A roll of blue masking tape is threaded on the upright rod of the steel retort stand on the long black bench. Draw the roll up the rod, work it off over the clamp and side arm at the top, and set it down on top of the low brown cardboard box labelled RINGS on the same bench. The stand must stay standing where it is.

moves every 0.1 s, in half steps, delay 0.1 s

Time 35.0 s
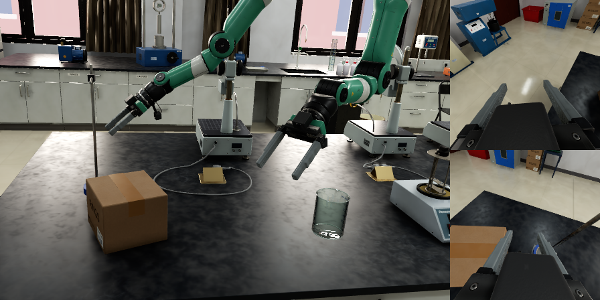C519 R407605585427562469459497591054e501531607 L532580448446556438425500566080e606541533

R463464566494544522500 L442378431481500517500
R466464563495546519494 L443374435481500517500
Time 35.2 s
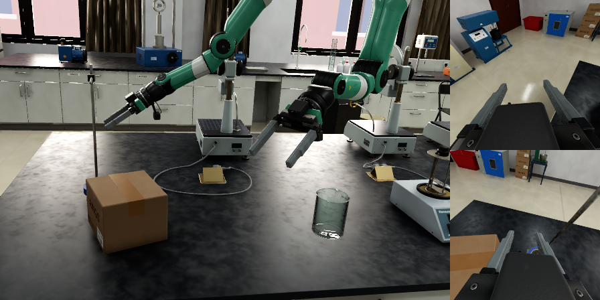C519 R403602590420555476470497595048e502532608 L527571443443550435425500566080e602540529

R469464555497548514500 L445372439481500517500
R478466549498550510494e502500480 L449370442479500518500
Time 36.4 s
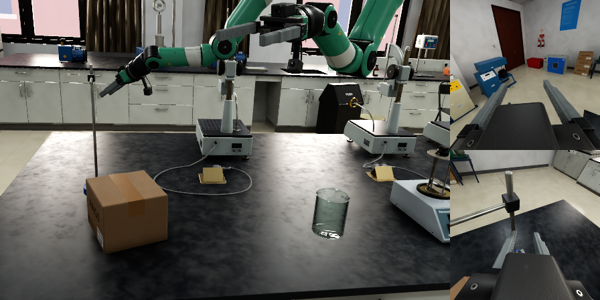C519 R397580616427561532540499592036e501531604 L508512420435514425425500566080e585526509

R498490505498504496500
hold
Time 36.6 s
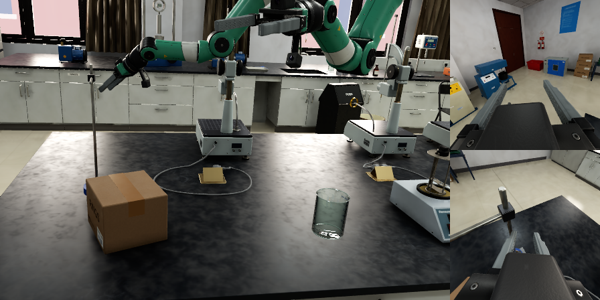C519 R397577617430564533543500590036e499530604 L507509420435512425425500566080e584525508

L500498500
hold
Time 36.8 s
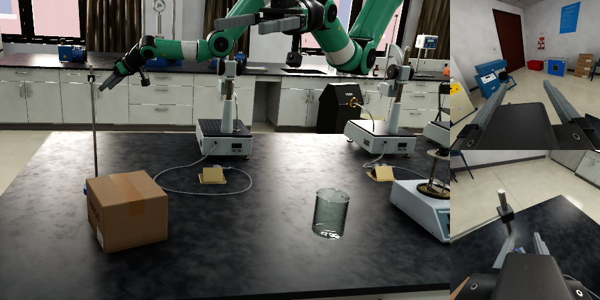C519 R397577617431564533544500590036e499530604 L507508419435512425425500566080e584525508

L500500500
R500506500e500506500 L500506500e501508502
R500514500e500516500 L500516500e501516502
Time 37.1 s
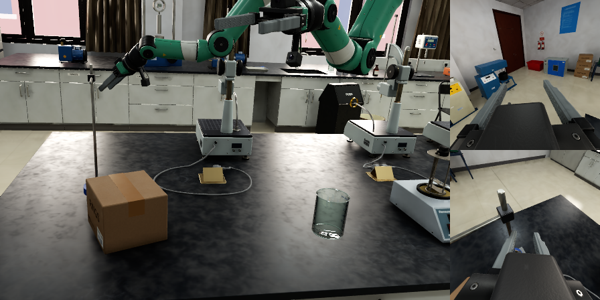C519 R397577617431564533544500590036e499530604 L507508419435512425425500566080e584525508

R500526500e500526500 L500526500e501526502
R500534500e500536500 L500534500e500536500
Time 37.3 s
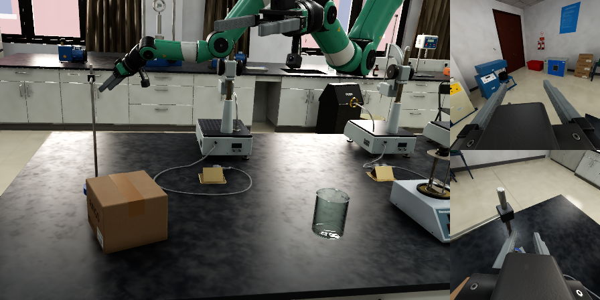C519 R397578617431564533544500590036e499530604 L507510419435512425425500566080e584526508

R500544500e500544500 L500542500e500544500
R500552500e500552500 L500552500e501552502
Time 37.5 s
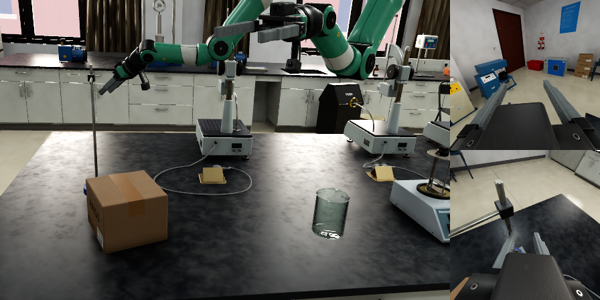C519 R397581617431564533544500590036e499533604 L507512419435512425425500566080e584528508

R500560500e500556500 L500560500e501558502
R500570500e498558501 L500570500e502562504
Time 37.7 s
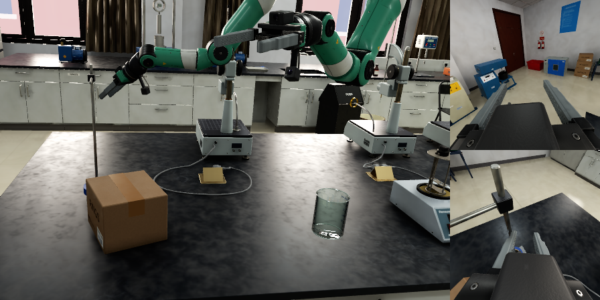C519 R397586617431564533544500590036e499539604 L507518419435512425425500566080e584534508

R500568500e498558501 L500570500e502562504
R500566500e498558501 L500566500e502562504
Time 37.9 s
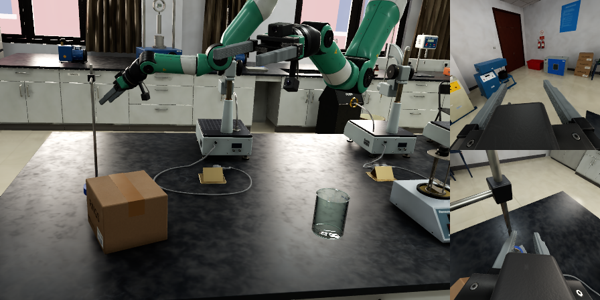C519 R397591617431564533544500590036e499541604 L507522419435512425425500566080e584537508

R500560500e500558500 L500560500e501560502
R500558500e500558500 L500558500e501560502
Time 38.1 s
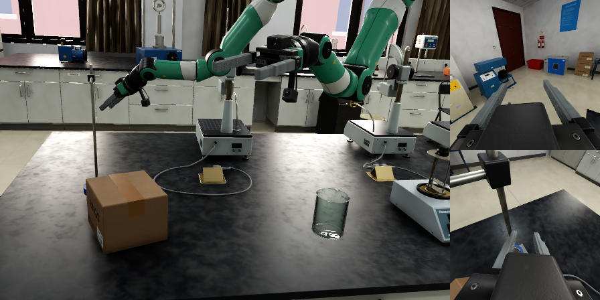C519 R397596617431564533544500590036e499546604 L507527419435511425425500566080e585542508

R500558500e500558500 L500558500e501558502
R500556500e500558500 L500556500e500558500
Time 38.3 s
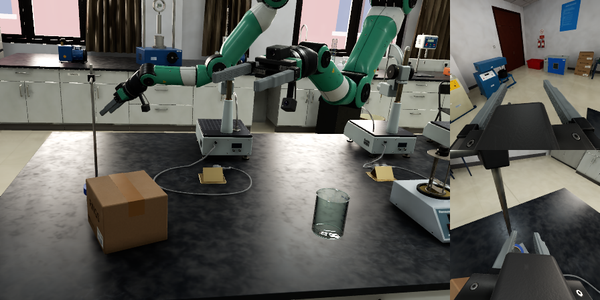C519 R397600617431564533544500590036e499550604 L507532420435511425425500566080e585546508

R500556500e500558500 L500558500e500558500
R500558500e500558500 L500560500e501558502
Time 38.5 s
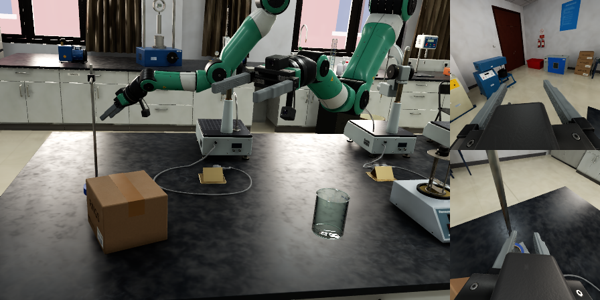C519 R397606617431564533544500590036e499557604 L507538420435512425425500566080e585553508

R500558500e500558500 L500558500e501558502
R500556500e500558500 L500556500e500558500
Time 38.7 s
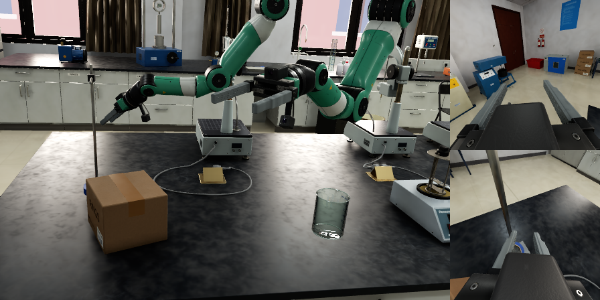C519 R397609617431564533544500590036e499560604 L507541420435511425425500566080e585555508

R500558500e500558500 L500558500e500558500
R500558500e500558500 L500556500e500558500
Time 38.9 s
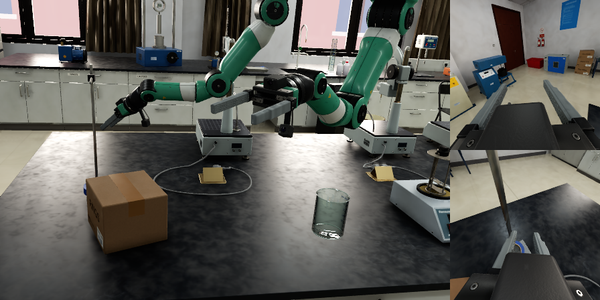C519 R397615617431564533544500590036e499566604 L507547420435512425425500566080e585562508

R500556500e500558500 L500556500e500558500
R500558500e500558500 L500558500e501558502
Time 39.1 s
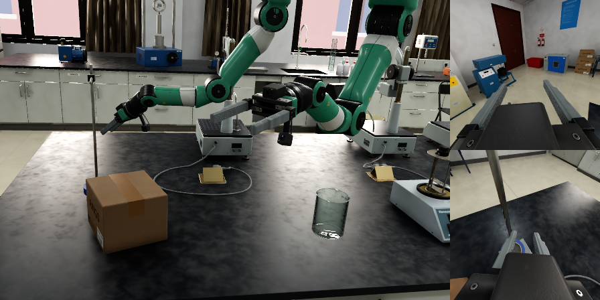C519 R397620617431564533544500590036e499571604 L507551420435512425425500566080e585567508

R500556500e500558500 L500558500e500558500
R500560500e500558500 L500560500e501558502
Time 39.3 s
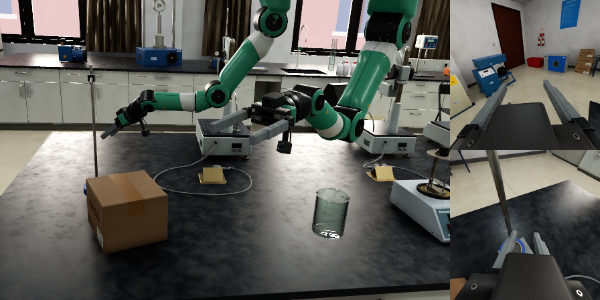C519 R397623617431564533544500590036e499573604 L507555420435511425425500566080e585569508

R500558500e500558500 L500558500e500558500
R500560500e500558500 L500558500e501558502
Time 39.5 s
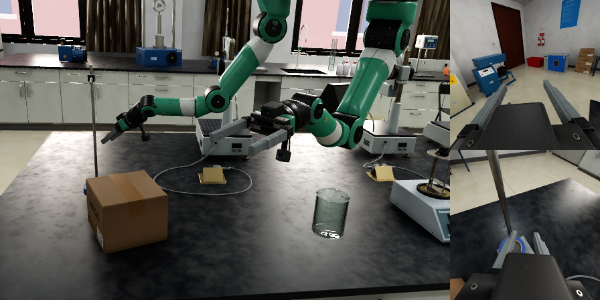C519 R397628617431564533544500590036e499578604 L507559420435512425425500566080e585574508

R500556500e500558500 L500556500e500558500
R500556500e500558500 L500556500e500558500
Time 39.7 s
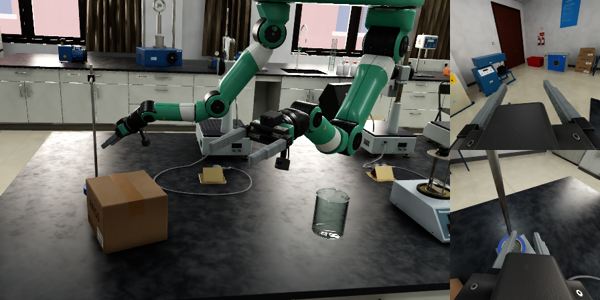C519 R397632617431564533544500590036e499582604 L507564420435512425425500566080e585578508

R500556500e500558500 L500558500e500558500
R500558500e500558500 L500558500e500558500
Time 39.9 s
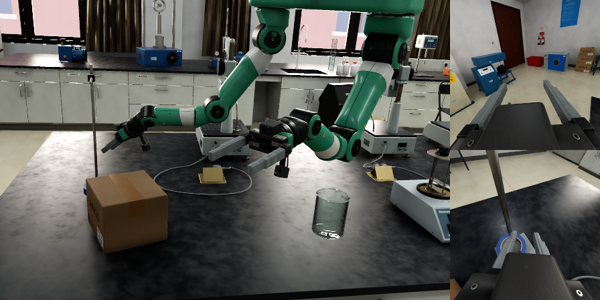C519 R397637617431564533544500590036e499587604 L507568420435512425425500566080e585583508

R500558500e500558500 L500556500e500558500
R500558500e500558500 L500558500e500558500
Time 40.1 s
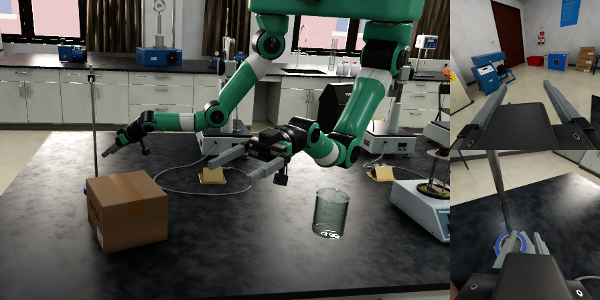C519 R397641617431564533544500590036e499591604 L507573420435512425425500566080e585587508

R500558500e500558500 L500558500e500558500
R500556500e500558500 L500558500e500558500
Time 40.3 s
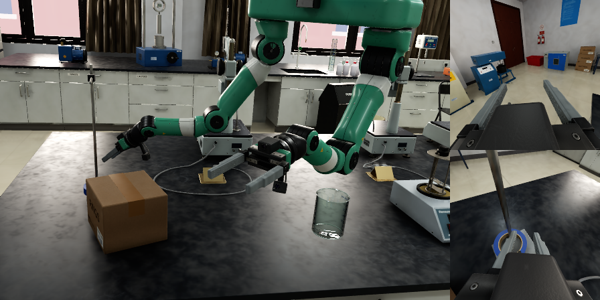C519 R397646617431564533544500590036e499596604 L507577420435512425425500566080e585592508

R500556500e500558500 L500558500e500558500
R500558500e500558500 L500558500e500558500
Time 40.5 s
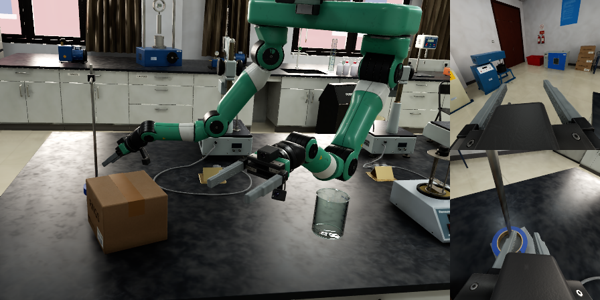C519 R397651617431564533544500590036e499603604 L507583420435512425425500566080e585599508

R500558500e500558500 L500556500e500558500
R500554500e500558500 L500554500e500558500
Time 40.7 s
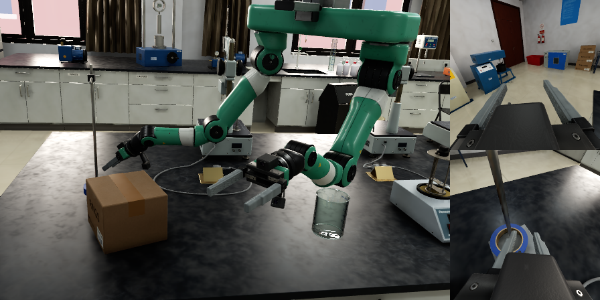C519 R397655617431564533544500590036e499605604 L507587420435512425425500566080e585601508

R500548500e501558502 L500548500e497556499
R500540500e501552502 L500540500e497548499
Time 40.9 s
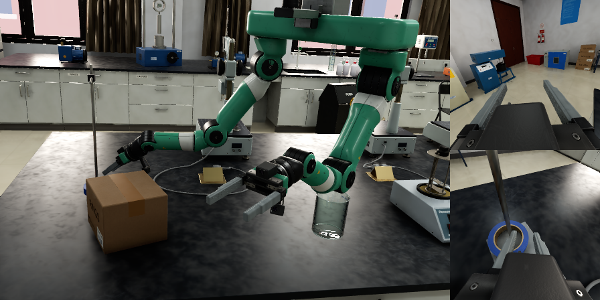C519 R397659617431564533544500590036e499610604 L507591420435512425425500566080e585606508

R500530500e500540500 L500528500e497538499
R500520500e500524500 L500518500
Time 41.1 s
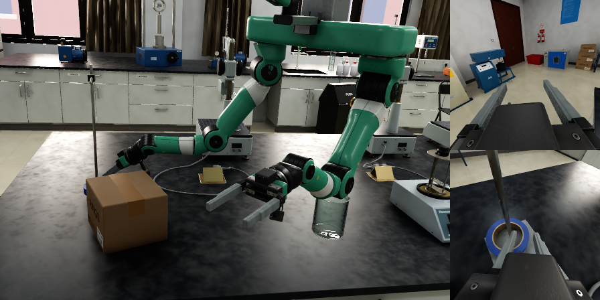C519 R397663617431564533544500590036e499616604 L507595420435512425425500566080e584611508

hold
hold
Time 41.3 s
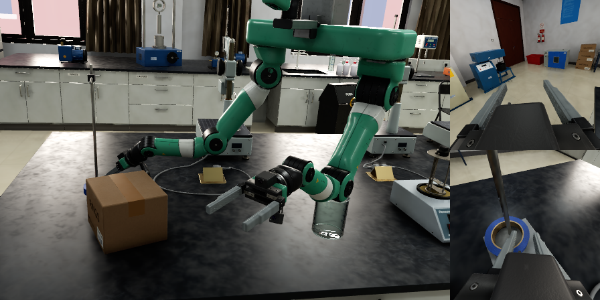C519 R397664617431564533544500590036e499617604 L507595420435511425425500566080e584612508

hold
hold
R492518506
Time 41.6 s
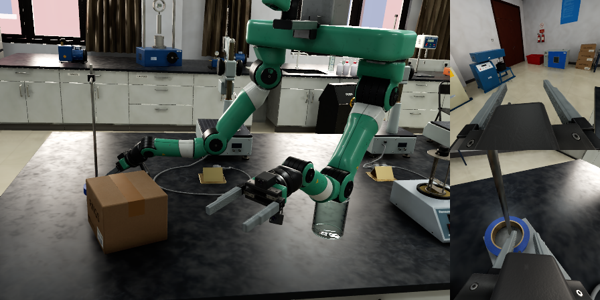C519 R397664617431564533544500590036e499617604 L507596420435512425425500566080e584613508

R484534513
R479544516
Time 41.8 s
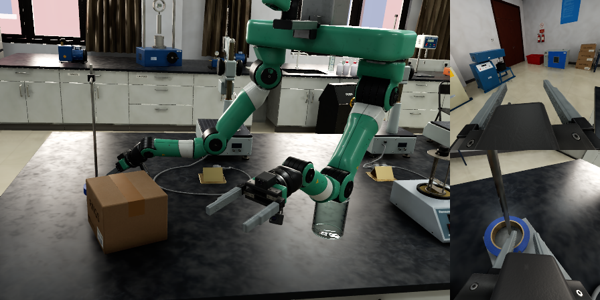C519 R396665618431564533544500590036e499617604 L507596420435512425425500566080e584613508

R478542514
R481536511
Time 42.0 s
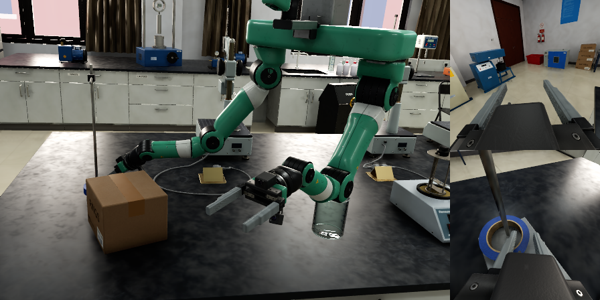C519 R394670620431564534544500590036e495614605 L507596420435512425425500566080e584613508

R483530507
R489520505
